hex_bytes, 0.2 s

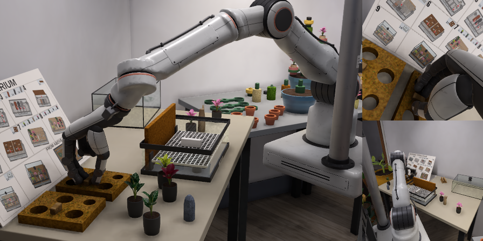R -232 484 1076, 0 100 1, -94 0 34, 18, tips 21 44 177, 34 87 178, 9 81 178, -14 57 94, -31 56 85. Base. Camera 526, 0 30 95, 100 0 0

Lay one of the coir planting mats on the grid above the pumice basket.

800800800800800800FEF80482A7F67FA7ED7FA8017F27F48008007E18098027E4800800800
